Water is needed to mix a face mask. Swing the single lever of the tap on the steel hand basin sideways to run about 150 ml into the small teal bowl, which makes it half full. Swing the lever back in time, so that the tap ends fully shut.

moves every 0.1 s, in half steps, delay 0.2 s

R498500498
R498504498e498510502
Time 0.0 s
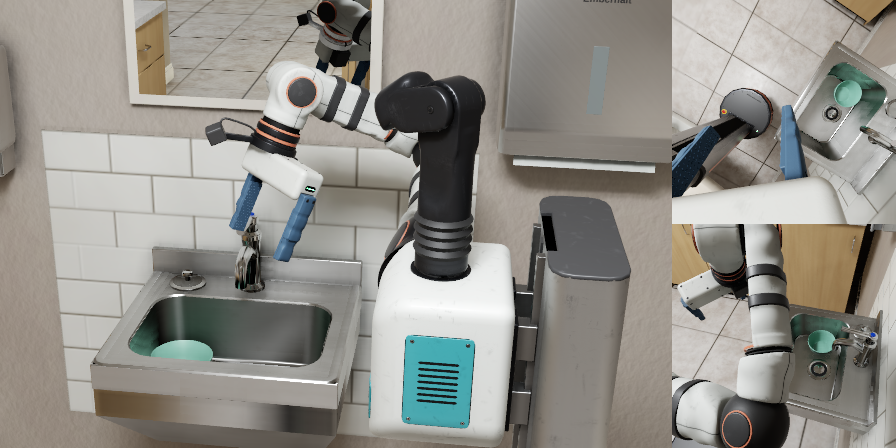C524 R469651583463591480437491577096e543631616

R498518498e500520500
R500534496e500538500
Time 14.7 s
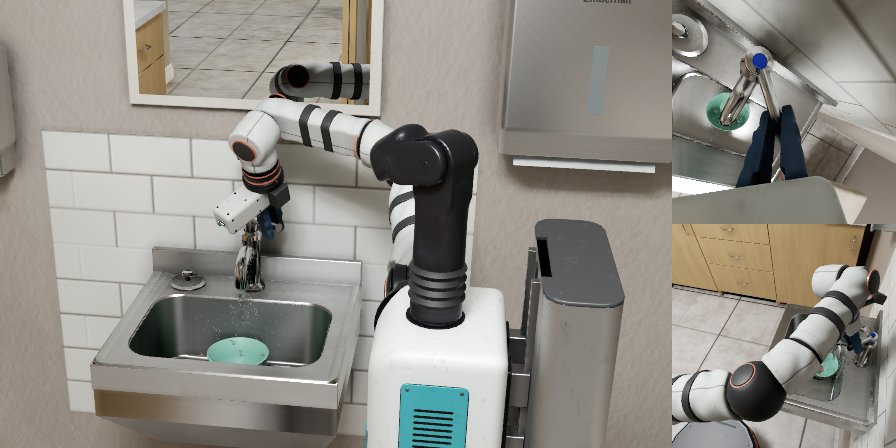C524 R478684660513590541568461562013e532636613

R510500501500504498500
hold
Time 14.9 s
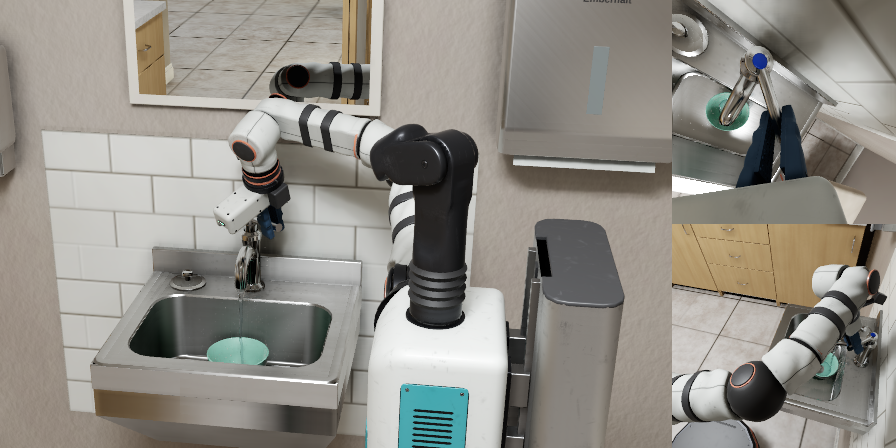C524 R478684661513590541568461562013e532636613

hold
hold
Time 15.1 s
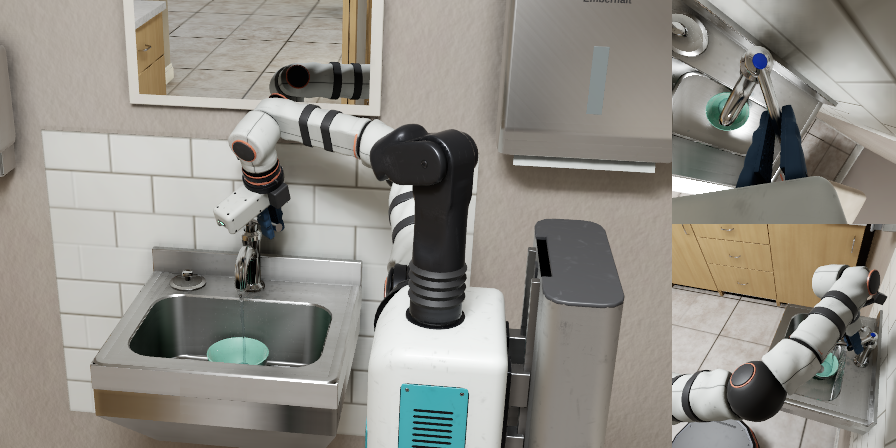C524 R478684661513590541568461562013e532636613

hold
hold
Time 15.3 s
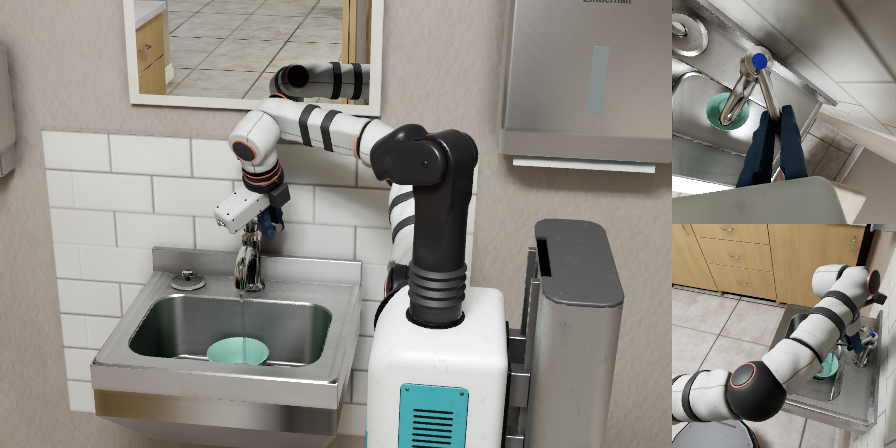C524 R478684661513590541568461562013e532636613

hold
hold
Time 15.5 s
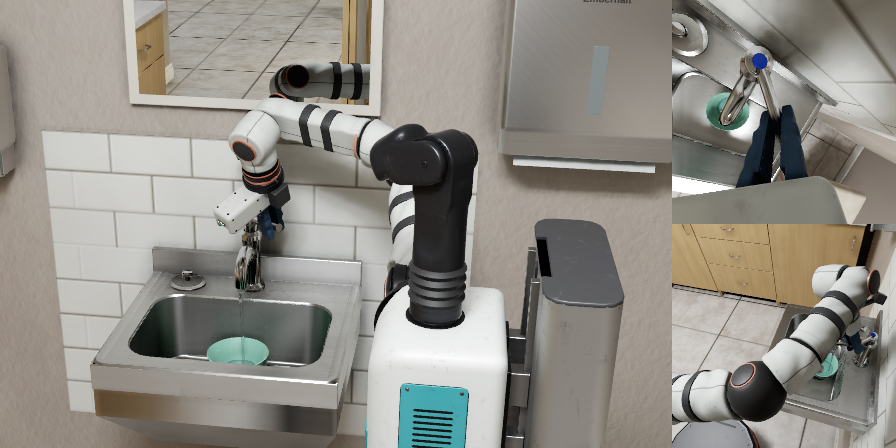C524 R478684661513590541568461562013e532636613

R512500503
hold
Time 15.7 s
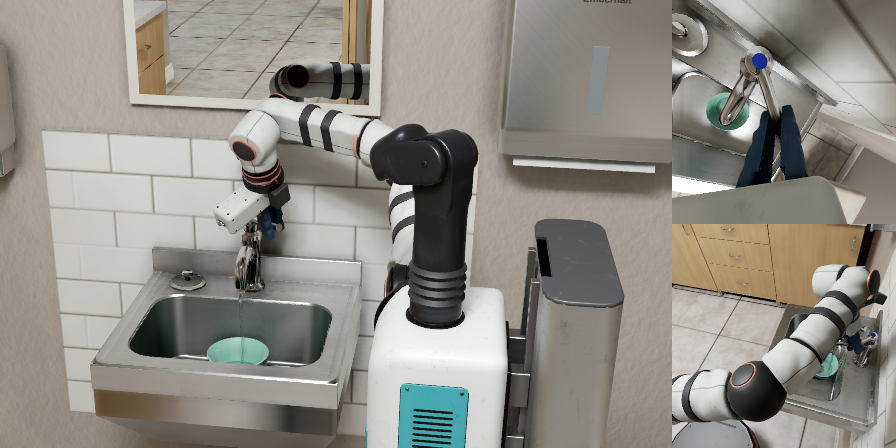C524 R478684661513590541568461562013e532636613

R510500501
hold
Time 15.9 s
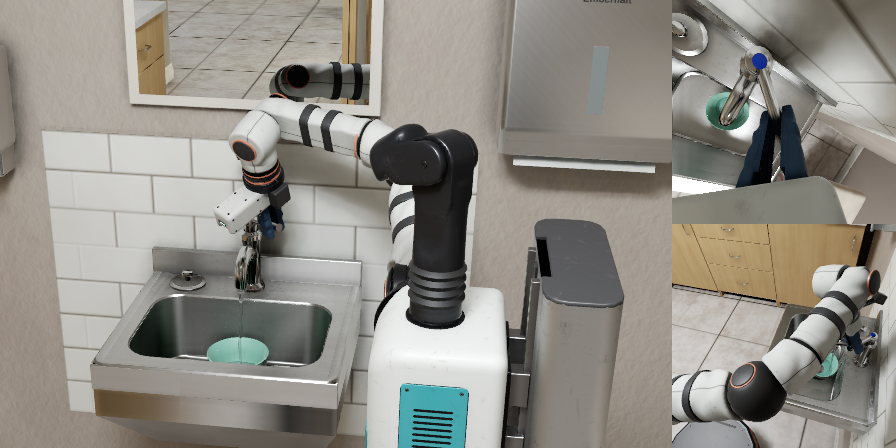C524 R478684661513590541568461563013e532636613

hold
hold
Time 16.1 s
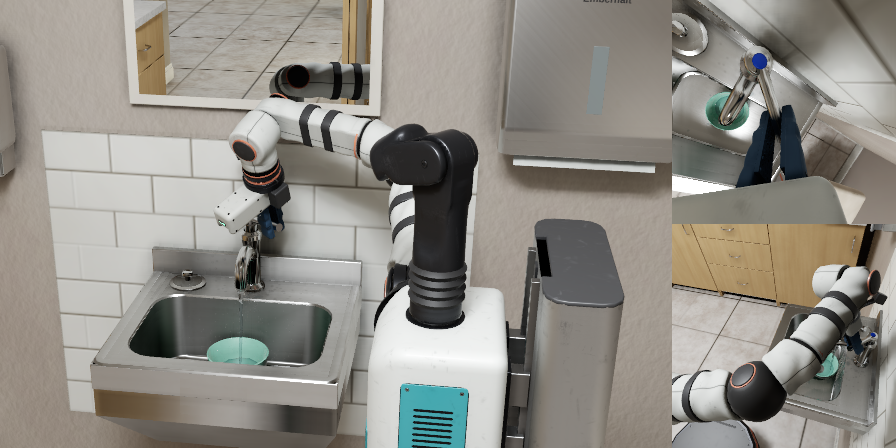C524 R478684661513590541568461563013e532636613

hold
hold
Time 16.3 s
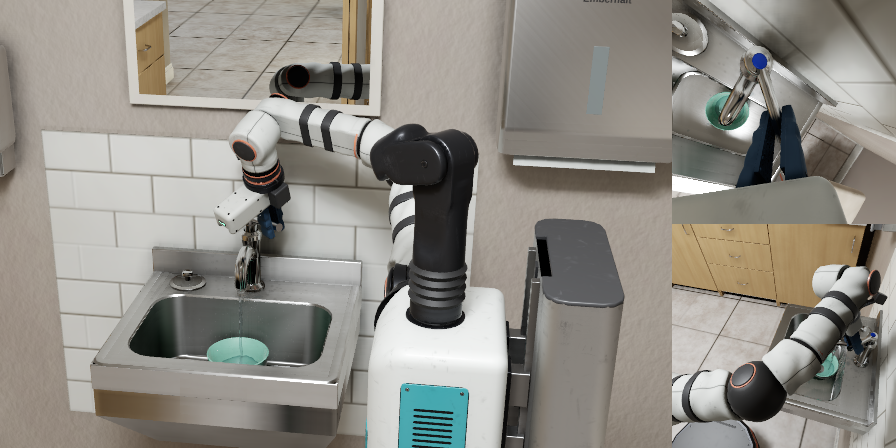C524 R478684661513590541568461563013e532636613

hold
hold
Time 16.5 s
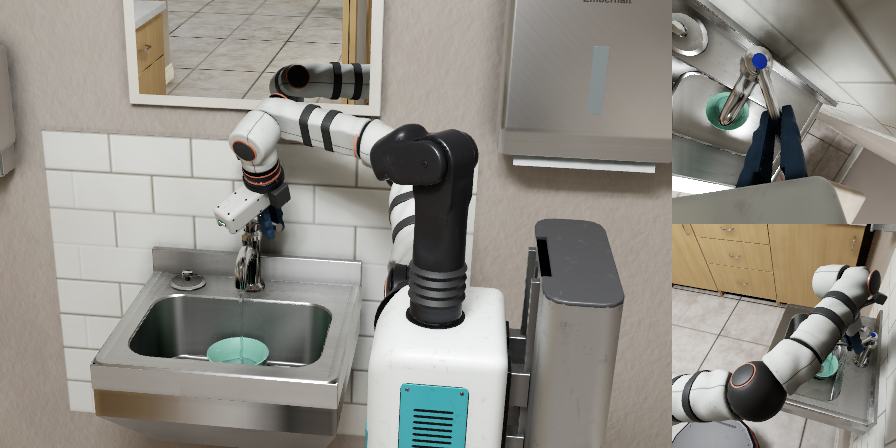C524 R478684661513590541568461563013e532636613

hold
hold
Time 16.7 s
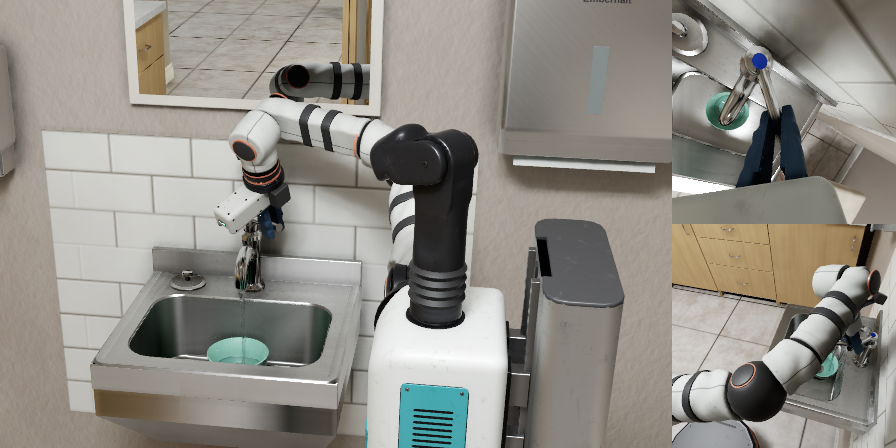C524 R478684661513590541568461563013e532636613

hold
hold
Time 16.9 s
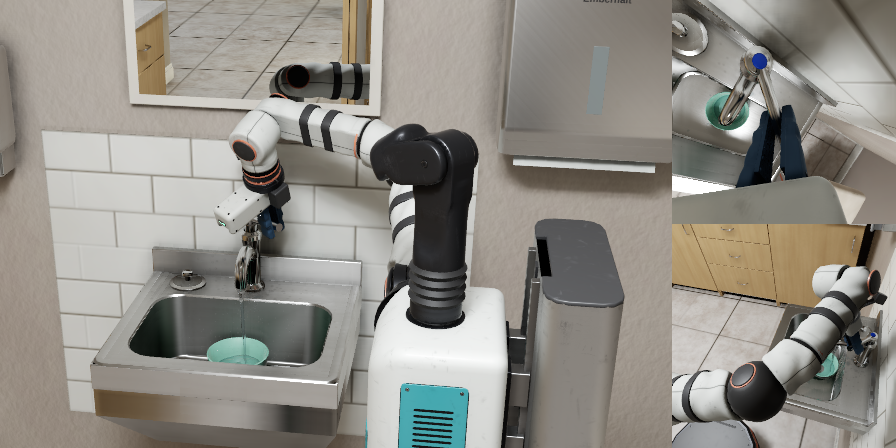C524 R478684661513590541568461563013e532636613

hold
hold
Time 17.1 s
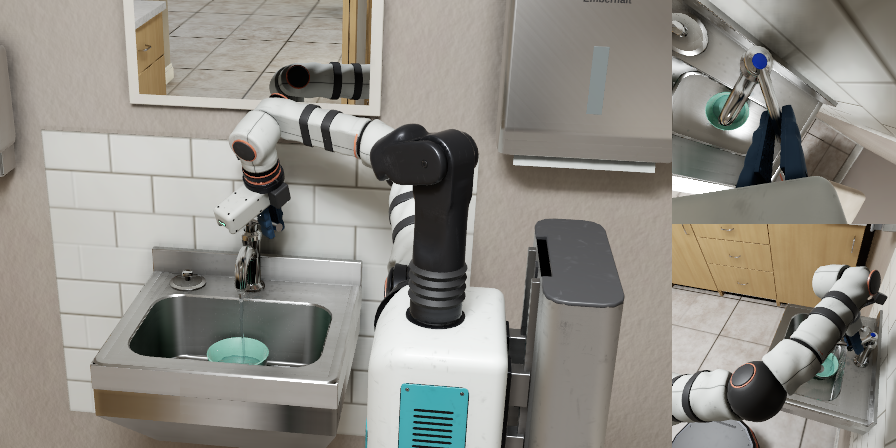C524 R478684661513590541568461563013e532636613

hold
hold
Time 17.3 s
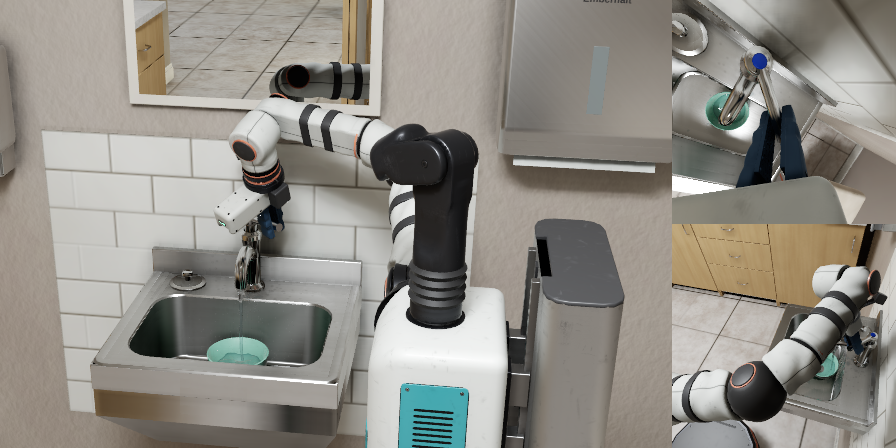C524 R478684661513590541568461563013e532636613

hold
hold
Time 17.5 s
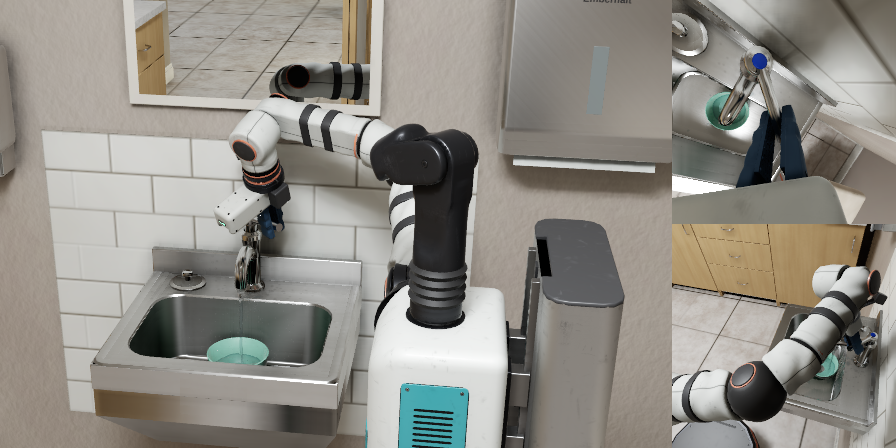C524 R478684661513590541568461563013e532636613

hold
hold
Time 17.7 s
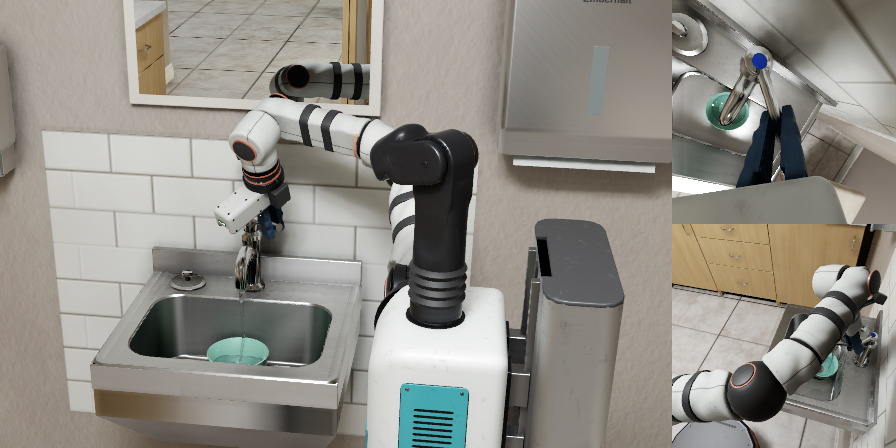C524 R478684661513590541568461563013e532636613

hold
hold
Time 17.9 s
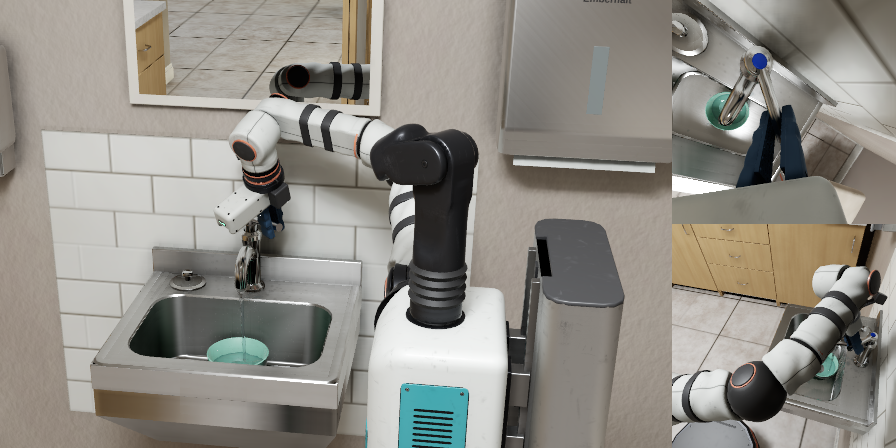C524 R478684661513590541568461563013e532636613

hold
hold
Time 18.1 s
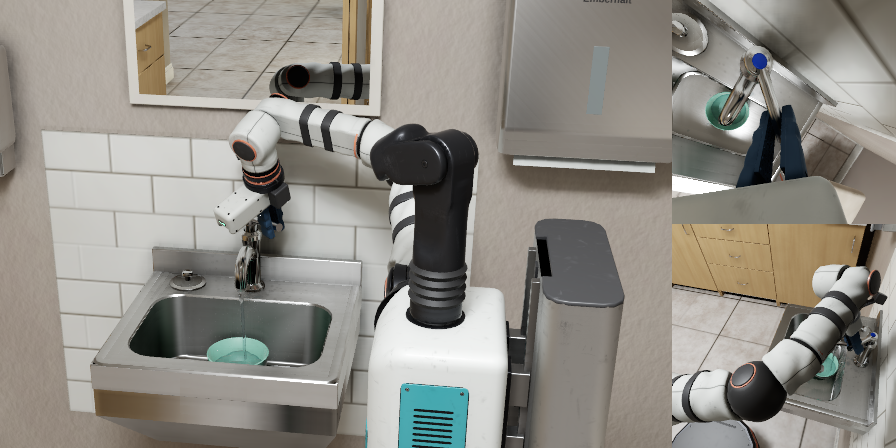C524 R478684661513590541568461563013e532636613

hold
hold
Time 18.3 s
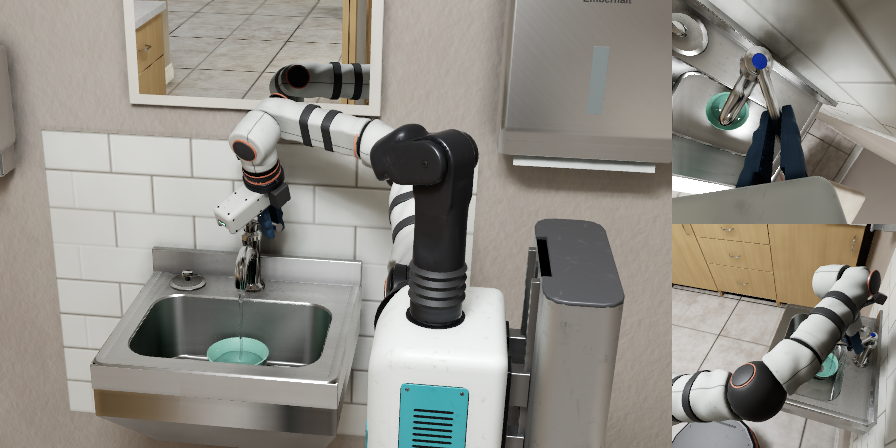C524 R478684661513590541568461563013e532636613

hold
hold
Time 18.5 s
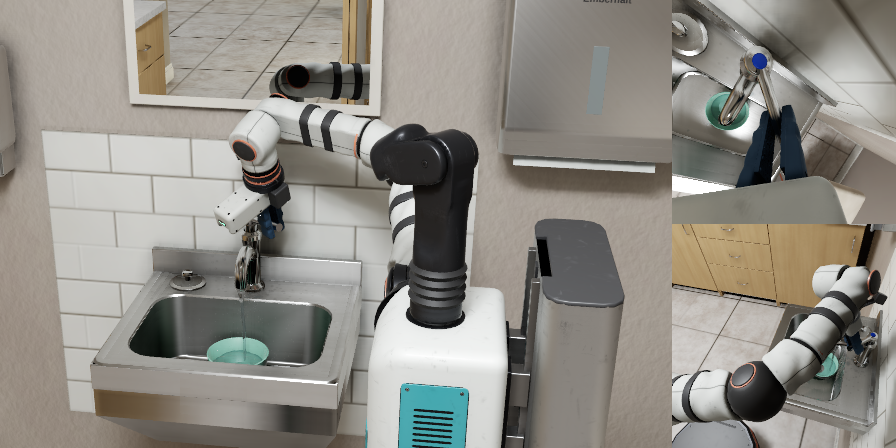C524 R478684661513590541568461563013e532636613

hold
hold
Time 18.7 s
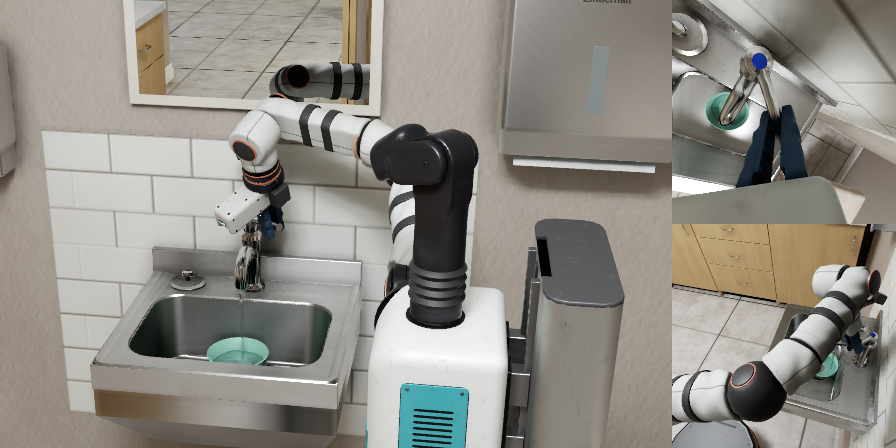C524 R478684661513590541568461563013e532636613

hold
hold
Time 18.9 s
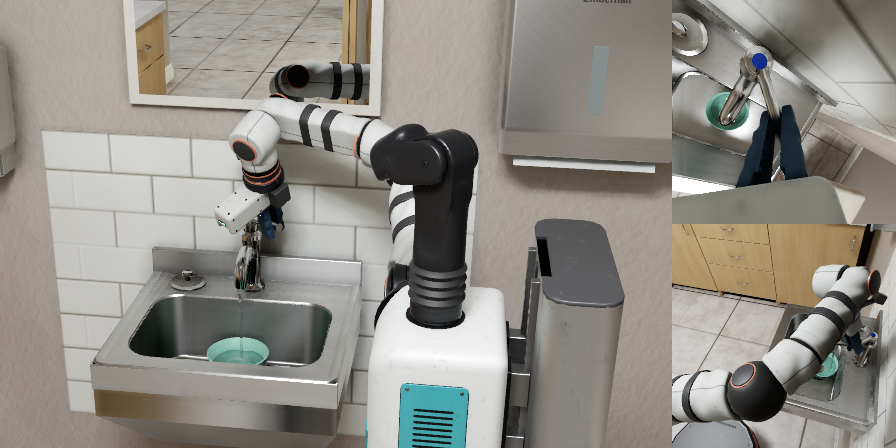C524 R478684661513590541568461563013e532636613

R506500498502512502500
R489502487508542525500
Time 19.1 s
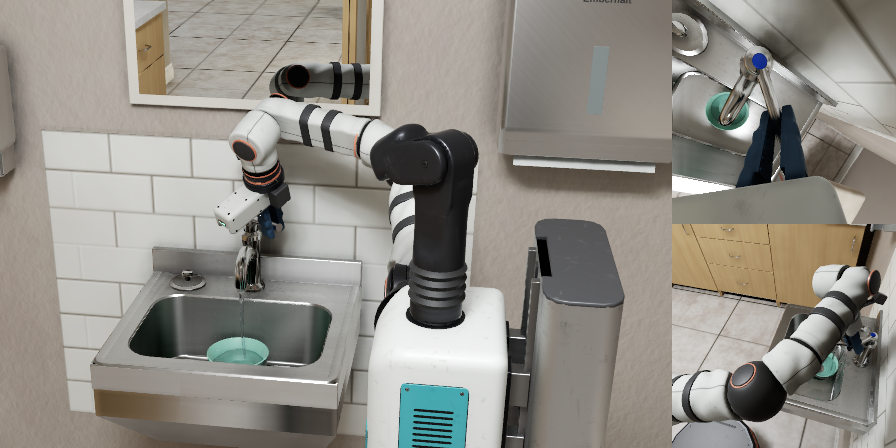C524 R478684661513590541568461563013e532636613

R466502475514578553500
R452504476515594567500
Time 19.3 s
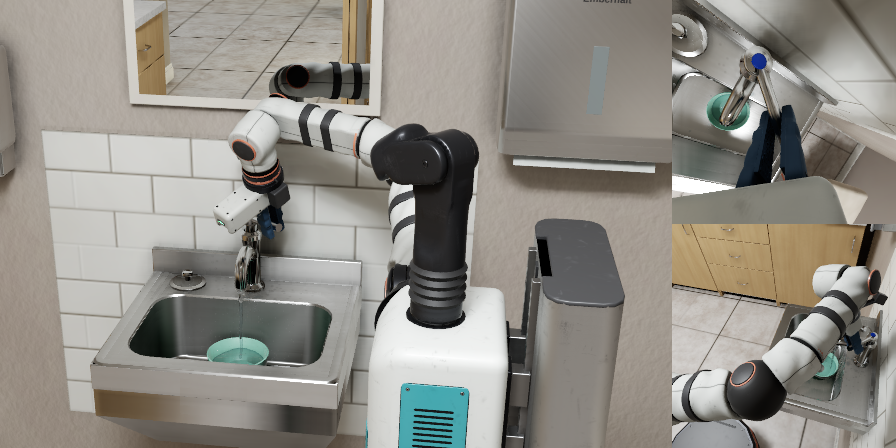C524 R477684660513590541572463559013e532635612

R449502484511594567500
R458500493506578555500
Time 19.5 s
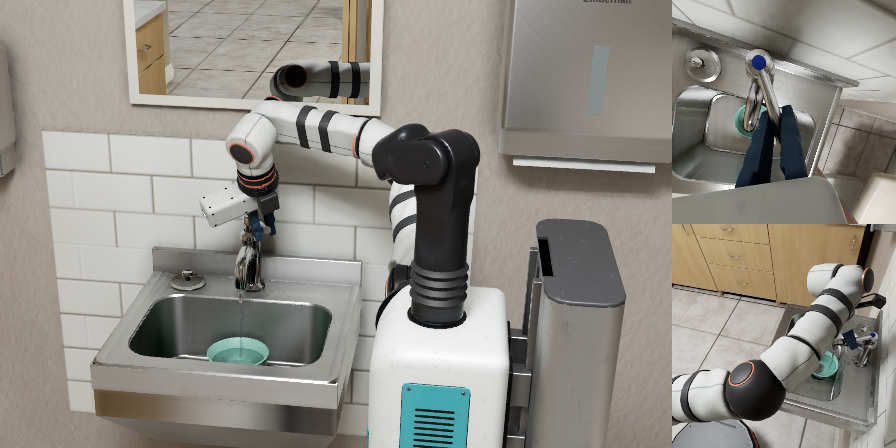C524 R473685657507591541593479531013e532635612

R470498498503556540500
R484496499502530524500
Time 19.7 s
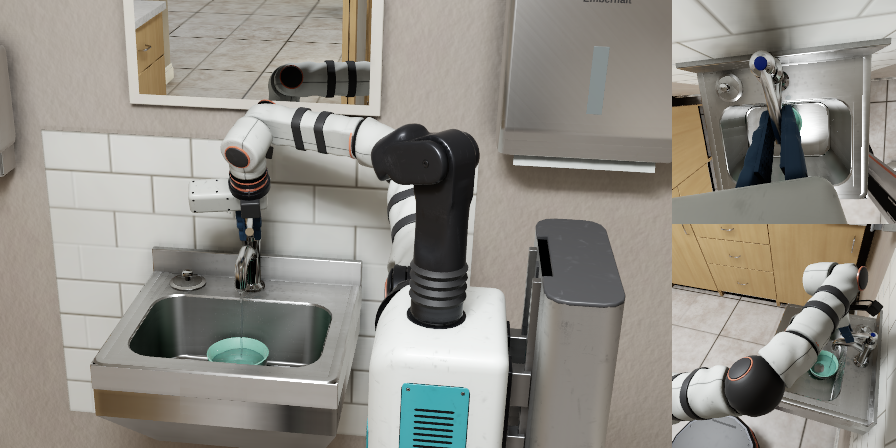C524 R467685656500590543600500499013e531634612

R494496500501512510500
hold
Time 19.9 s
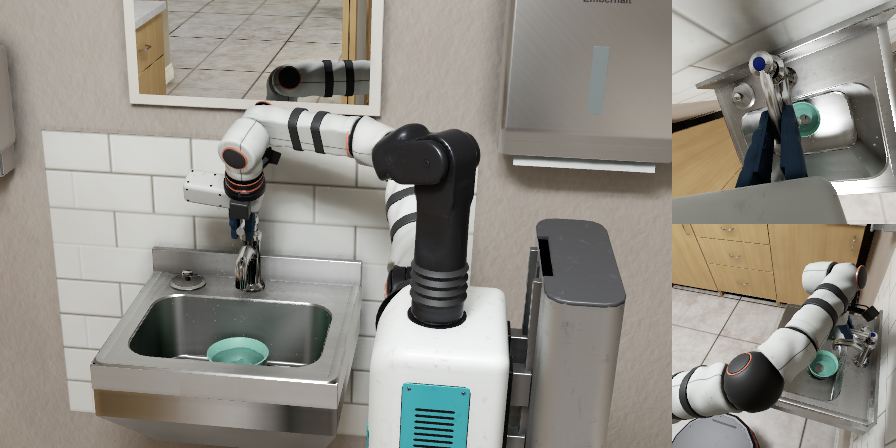C524 R465685656496590543598512484013e529633611

R496496500
R494496500502508502500
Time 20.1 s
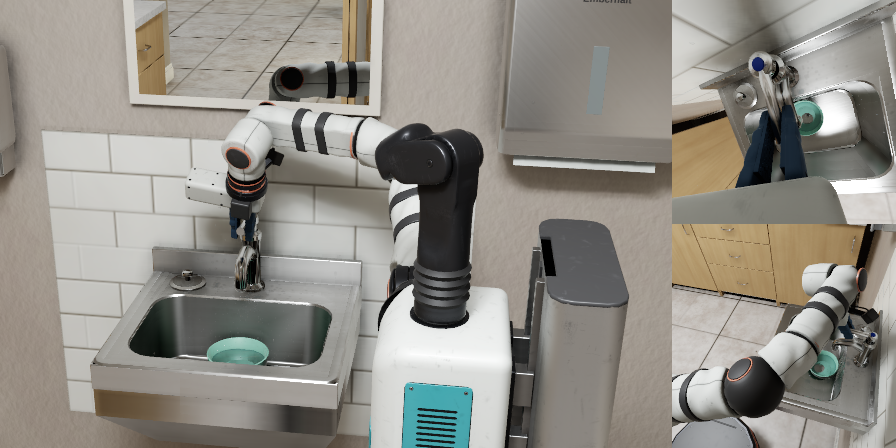C524 R465685656495590543598514484013e530634612

R496496500
hold
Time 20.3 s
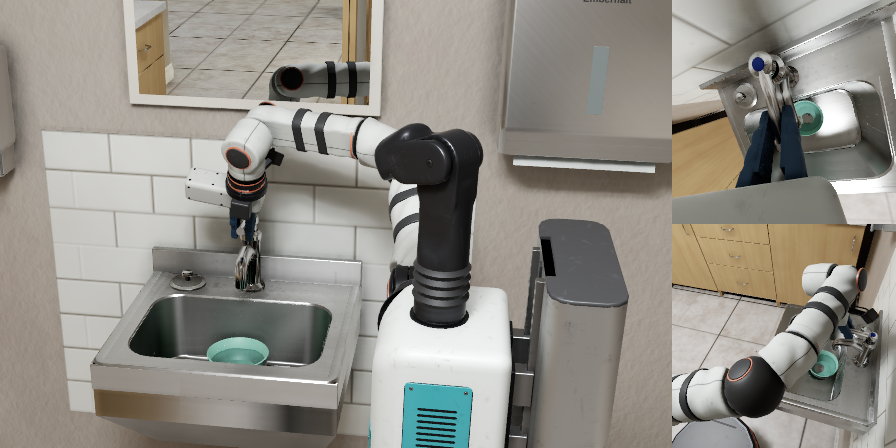C524 R465685656495590543598514484013e530634612

hold
hold
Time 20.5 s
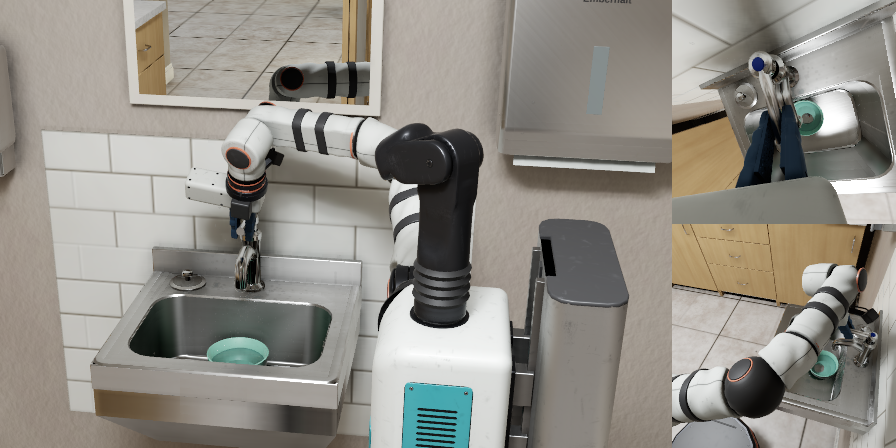C524 R465685656494590543598514484013e530634612

hold
hold
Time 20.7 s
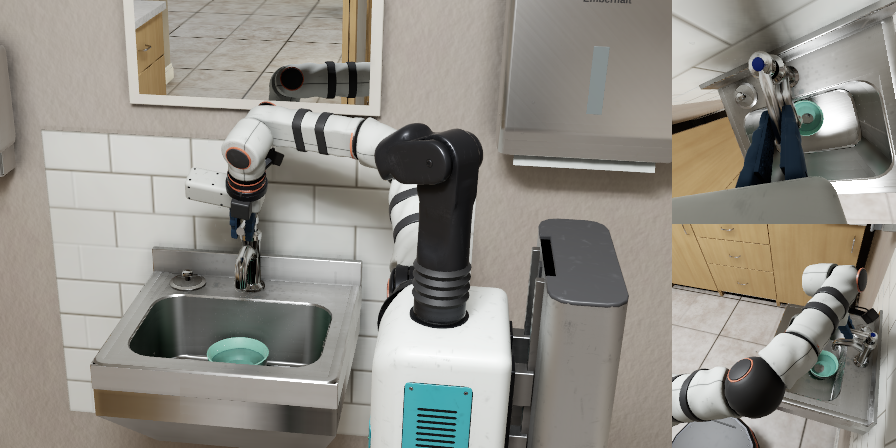C524 R465685656494590543598514484013e530634612

hold
R494496500
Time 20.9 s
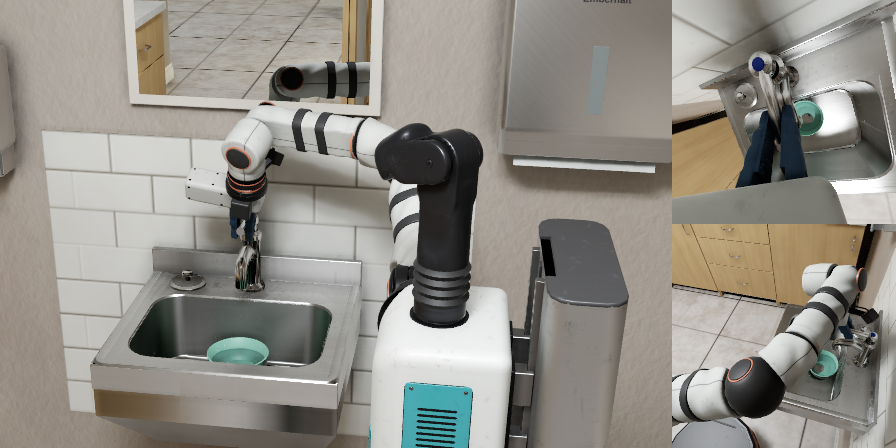C524 R465685656494590543598514484013e530634612

hold
hold
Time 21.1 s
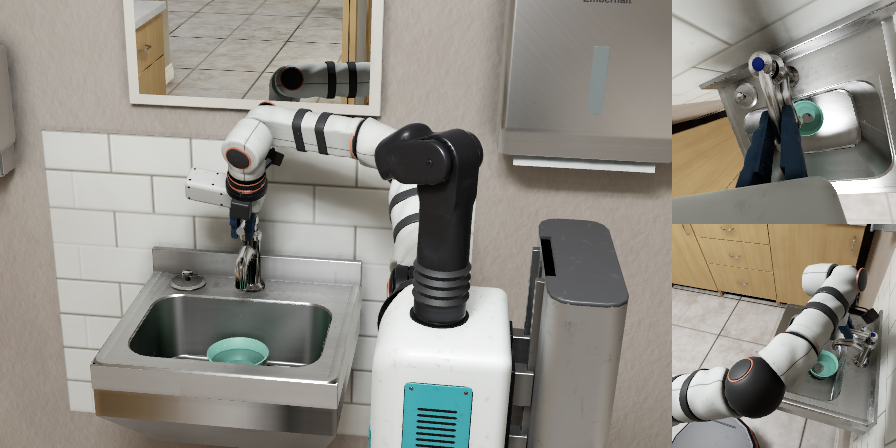C524 R465685656495590543598514484013e530634612

hold
hold
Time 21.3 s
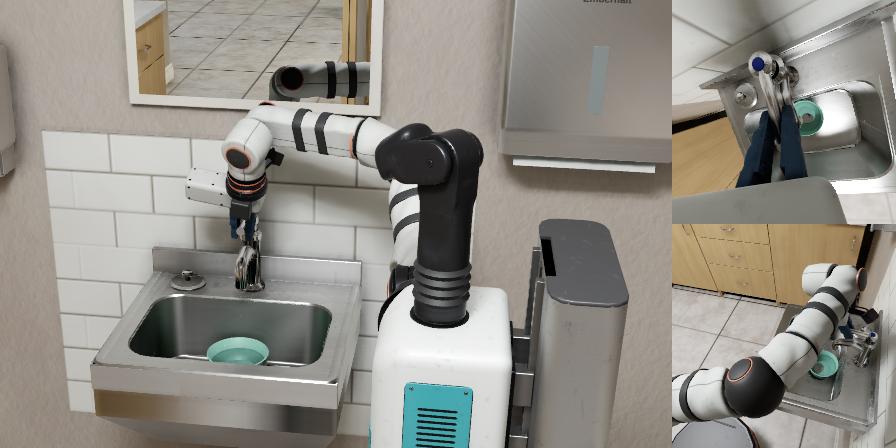C524 R465685656495590543598514484013e530634612

hold
hold
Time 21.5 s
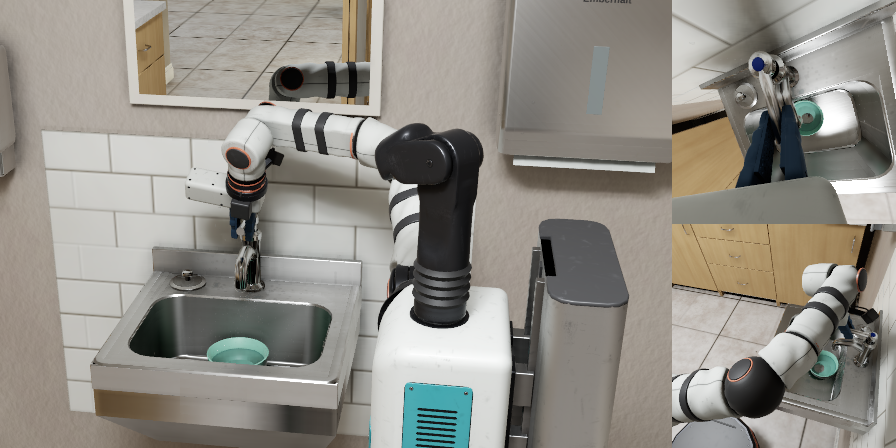C524 R465685656495590543598514484013e530634612

hold
hold
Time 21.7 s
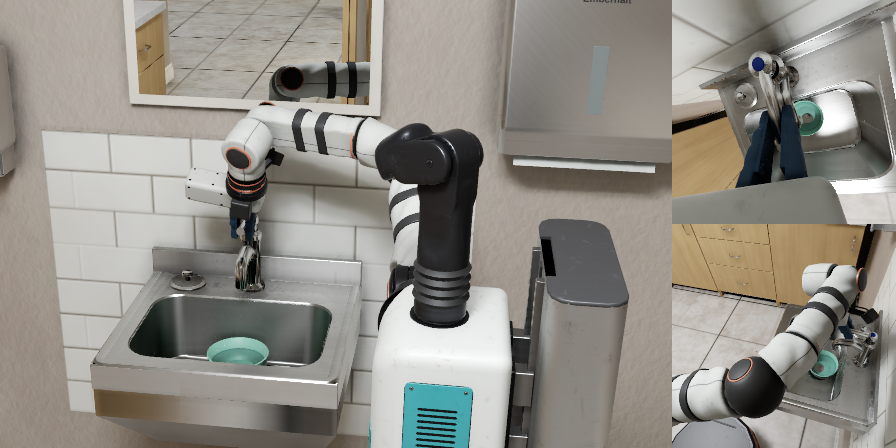C524 R465685656495590543598514484013e530634612

hold
R494496500502508502525
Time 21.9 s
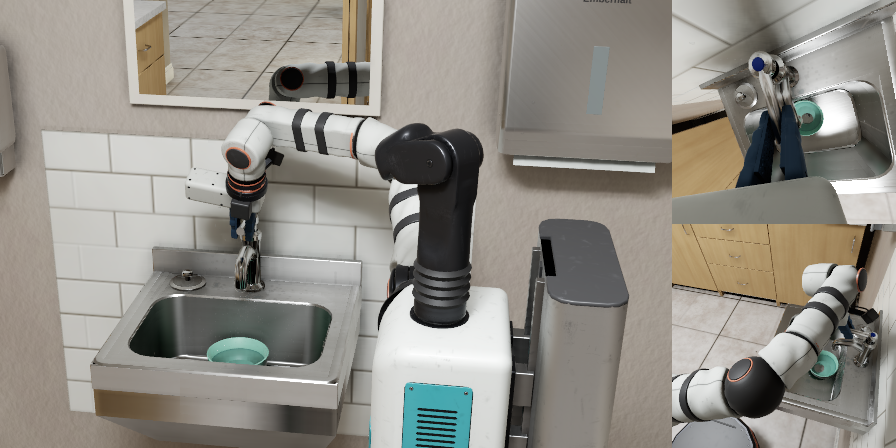C524 R465685656495590543598514484013e530634612

hold
hold
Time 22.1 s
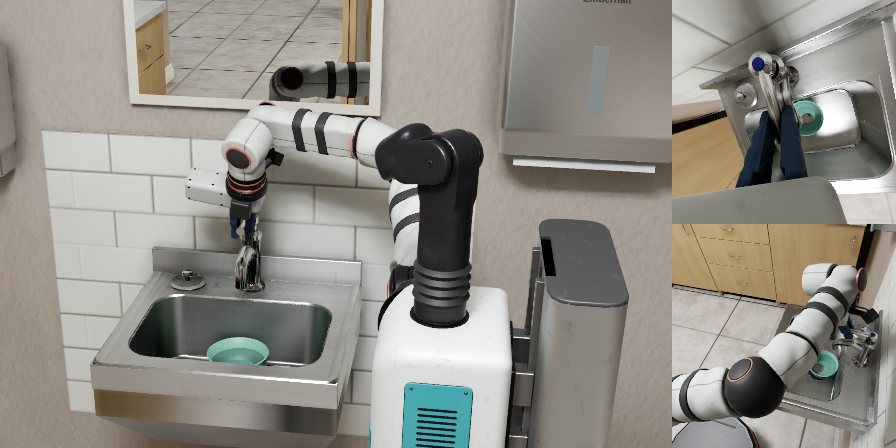C524 R465685656495590543598514484013e530634612

hold
R494496498502504502504
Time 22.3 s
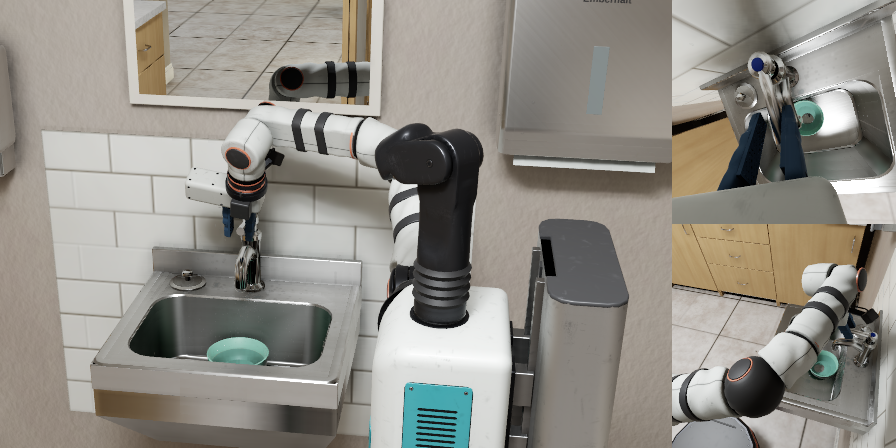C524 R465685656495590543597514482037e530634612

R495494488
R496490474500502502507
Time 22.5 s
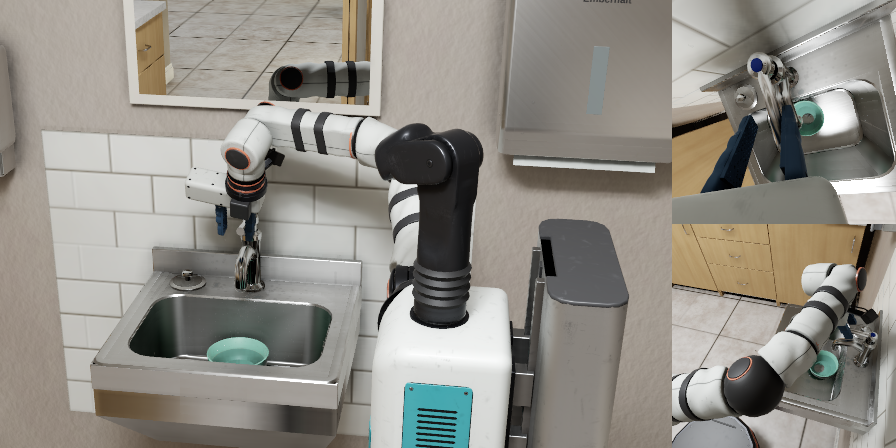C524 R465685656495590543597514481041e530633611

R496484452
R497480434500502500512
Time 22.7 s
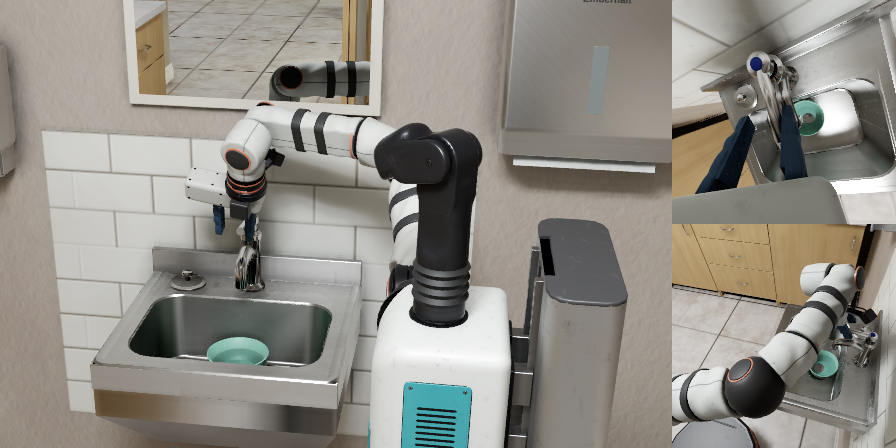C524 R465685655495590544597514481046e530633612

R498482424
R496486417500502500511
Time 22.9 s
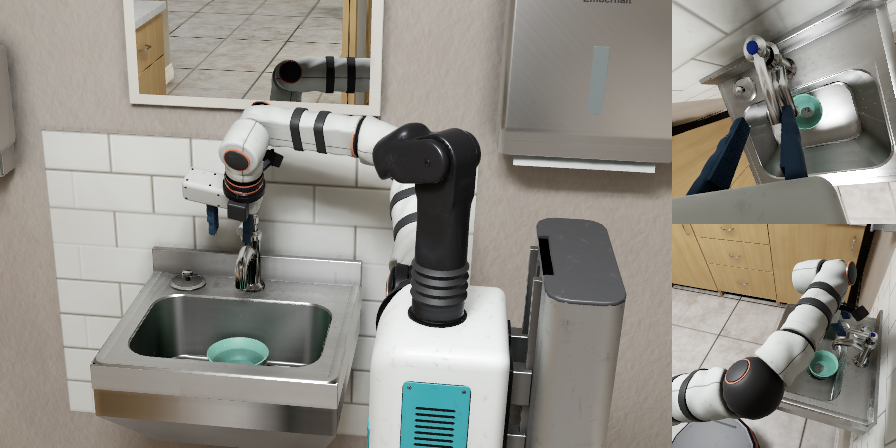C524 R464683649495590544597515481054e531632611

R492488419
R489488425498500500504
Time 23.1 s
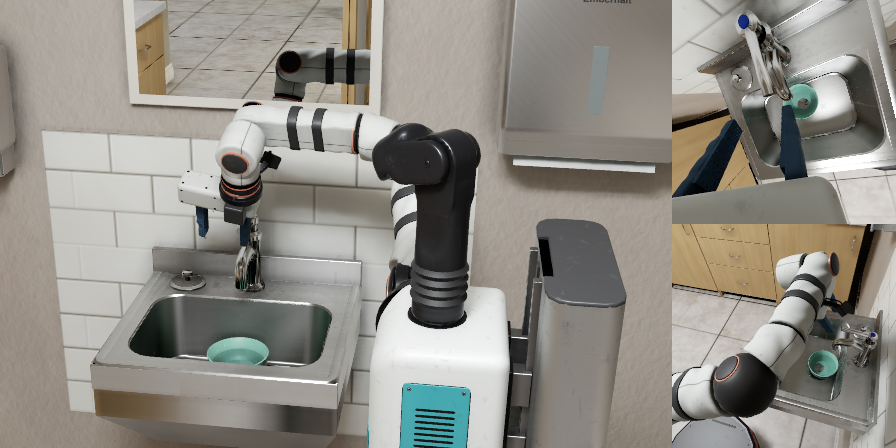C524 R464682640495590544597515481066e532630610

R492492441
R495494460
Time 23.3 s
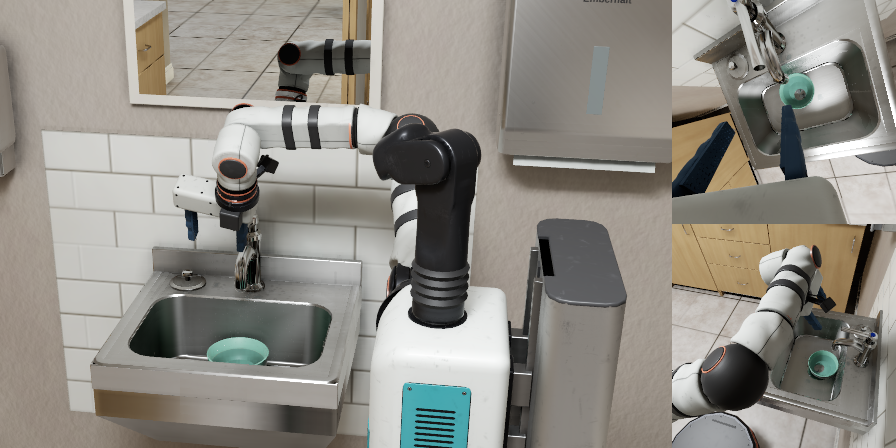C524 R463680632495590544597515481076e531625607

R498496478
hold
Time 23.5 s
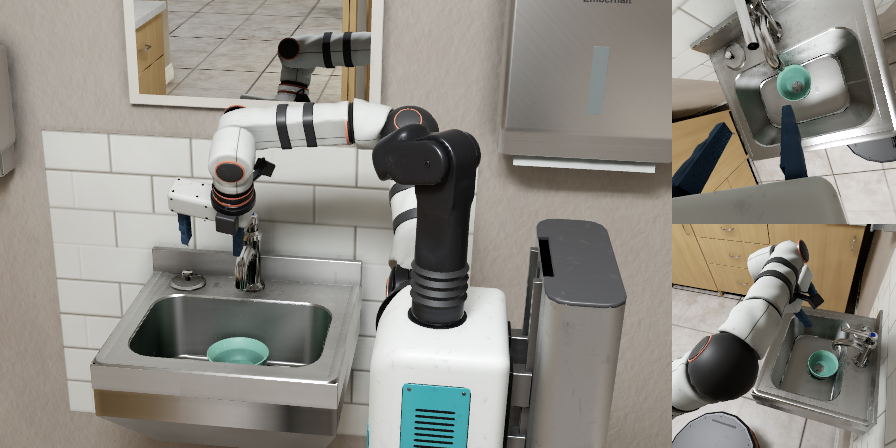C524 R462679626496590544597514481076e530621604

R500500496
hold
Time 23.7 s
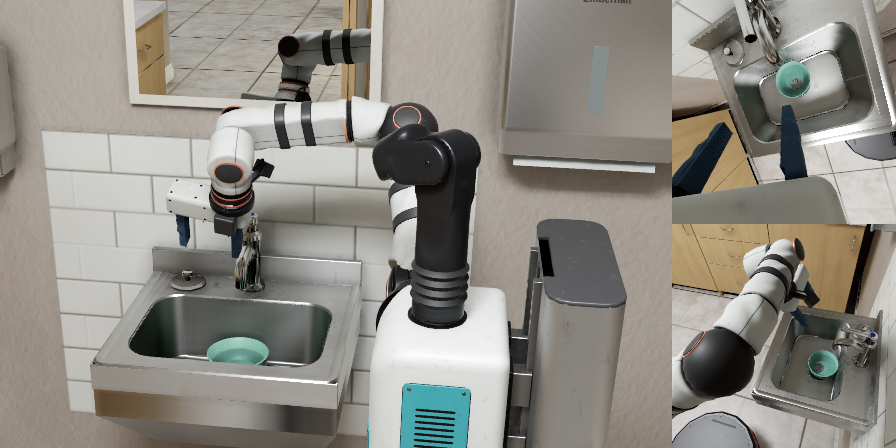C524 R462679625495590544597514481076e530620603

hold
hold
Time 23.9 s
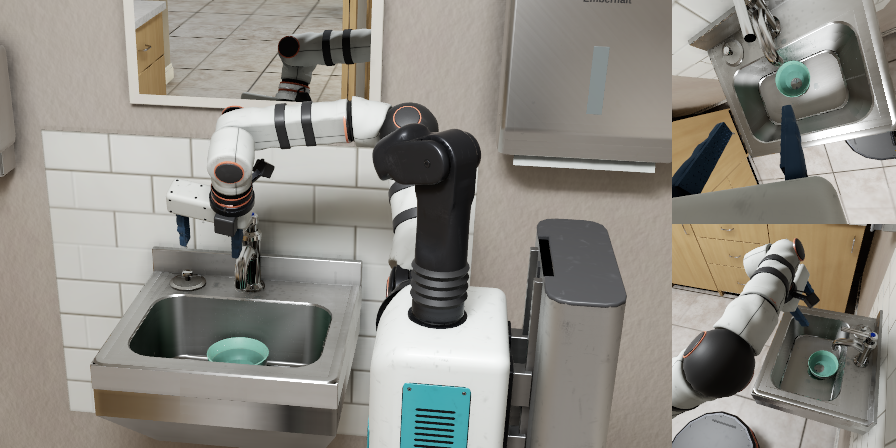C524 R462679625495590543597514481076e530620603

hold
hold
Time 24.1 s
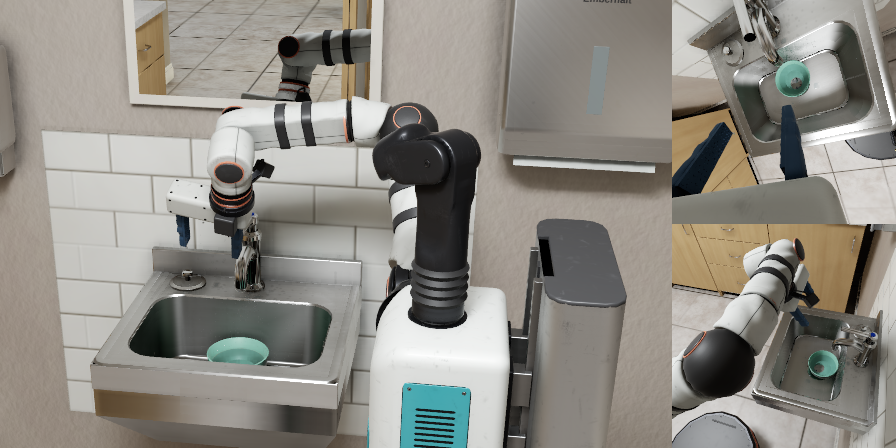C524 R462679624495590543597514481076e530620603

hold
hold
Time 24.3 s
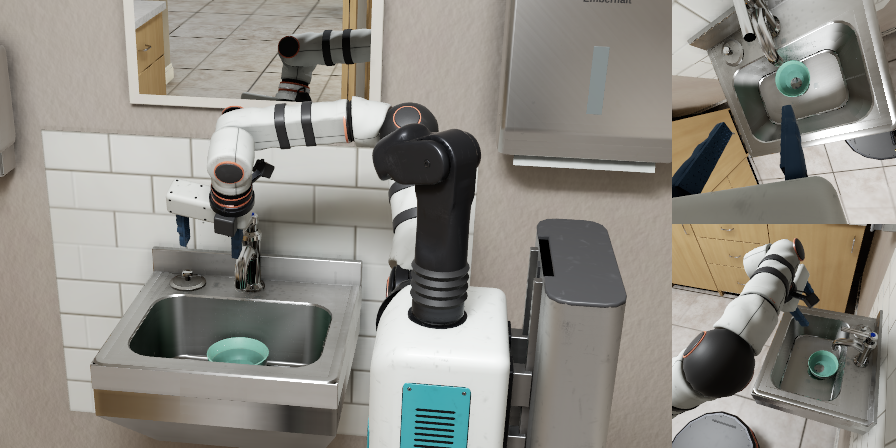C524 R462679624495590543597514480076e530620603

hold
hold
